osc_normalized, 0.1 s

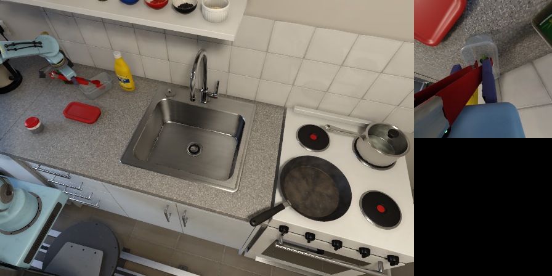R 669 67 1047, 11 -7 -99, 53 85 0, 34. Base. Camera -79 -763 1918, 54 12 -83, 23 -97 1

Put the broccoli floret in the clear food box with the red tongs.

[0.000, 0.000, 0.000, 0.000, 0.000, 0.000, -0.14, 0.000, 0.000, 0.000]
